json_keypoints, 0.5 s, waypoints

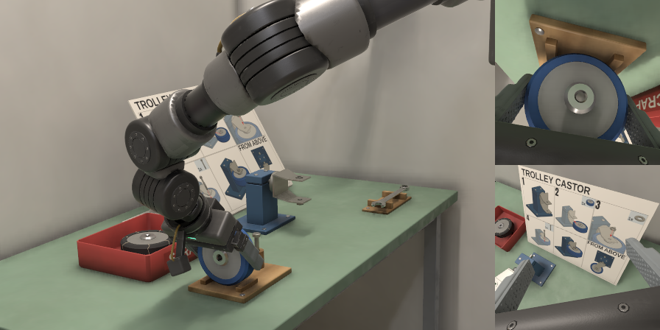R 604 -262 369, 66 39 -63, 54 -84 5, 110. L 508 306 55, -7 -70 -71, 99 -11 0, 99. Base. Camera -53 1321 472, 44 -87 -22, -89 -45 -4
{"right": {"points": [524.1, -309.5, 445.1, 568.5, -207.7, 365.7, 639.3, -316.5, 372.2]}, "left": {"points": [516.7, 389.6, 140.6, 567.3, 299.3, 55.3, 448.5, 312.0, 55.2]}, "base": [0.0, 0.0, 0.000]}

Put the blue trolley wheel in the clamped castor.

{"right": {"points": [524.1, -309.4, 444.9, 568.6, -207.6, 365.6, 639.4, -316.5, 372.2]}, "left": {"points": [516.9, 388.6, 185.7, 562.5, 298.5, 100.9, 453.7, 310.5, 100.4]}, "base": [-0.1, 0.0, 0.000]}
